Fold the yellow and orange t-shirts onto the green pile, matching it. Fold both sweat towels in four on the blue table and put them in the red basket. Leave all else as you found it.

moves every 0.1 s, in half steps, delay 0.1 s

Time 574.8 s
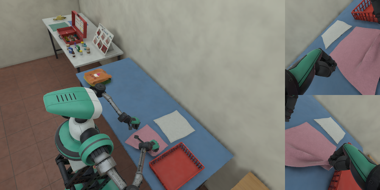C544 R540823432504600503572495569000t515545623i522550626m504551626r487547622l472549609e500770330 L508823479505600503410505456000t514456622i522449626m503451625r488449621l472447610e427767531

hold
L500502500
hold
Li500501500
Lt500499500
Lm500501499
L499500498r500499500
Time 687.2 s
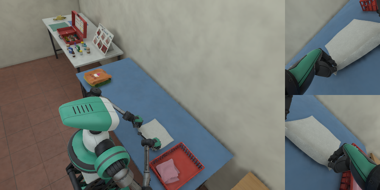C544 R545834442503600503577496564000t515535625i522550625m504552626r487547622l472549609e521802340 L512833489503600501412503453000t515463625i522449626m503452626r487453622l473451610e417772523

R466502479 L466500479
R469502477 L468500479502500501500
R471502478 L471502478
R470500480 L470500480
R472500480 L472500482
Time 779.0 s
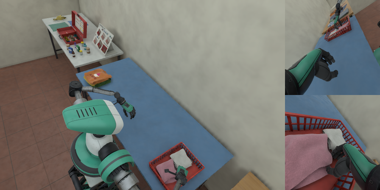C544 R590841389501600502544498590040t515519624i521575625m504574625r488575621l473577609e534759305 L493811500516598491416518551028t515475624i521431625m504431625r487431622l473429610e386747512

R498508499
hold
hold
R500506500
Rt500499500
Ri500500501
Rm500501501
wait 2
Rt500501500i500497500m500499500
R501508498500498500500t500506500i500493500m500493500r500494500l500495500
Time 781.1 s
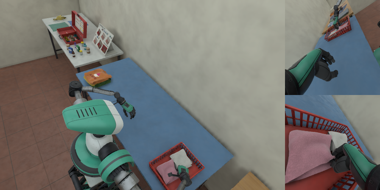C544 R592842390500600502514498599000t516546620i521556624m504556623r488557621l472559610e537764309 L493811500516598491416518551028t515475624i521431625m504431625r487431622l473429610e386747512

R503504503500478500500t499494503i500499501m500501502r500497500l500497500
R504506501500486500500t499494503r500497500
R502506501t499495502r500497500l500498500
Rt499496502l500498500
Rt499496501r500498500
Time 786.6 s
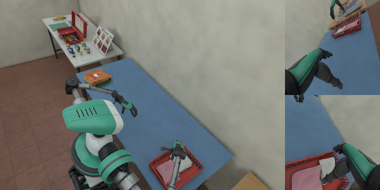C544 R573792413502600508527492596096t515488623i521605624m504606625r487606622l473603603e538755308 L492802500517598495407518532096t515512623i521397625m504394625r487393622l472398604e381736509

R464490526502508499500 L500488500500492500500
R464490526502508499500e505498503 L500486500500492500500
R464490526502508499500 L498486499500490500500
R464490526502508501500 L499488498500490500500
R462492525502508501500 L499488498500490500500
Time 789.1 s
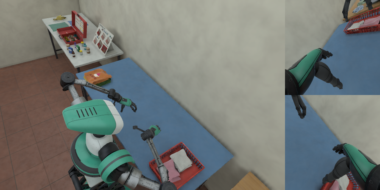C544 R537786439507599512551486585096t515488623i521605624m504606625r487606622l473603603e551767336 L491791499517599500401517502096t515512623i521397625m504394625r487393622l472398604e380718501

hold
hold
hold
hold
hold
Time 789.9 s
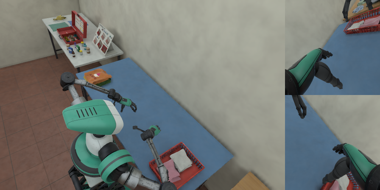C544 R537786439507599512551486585096t515488623i521605624m504606625r487606622l473603603e551767336 L491791499517599500401517502096t515512623i521397625m504394625r487393622l472398604e380719501

hold
hold
hold
hold
hold
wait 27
done
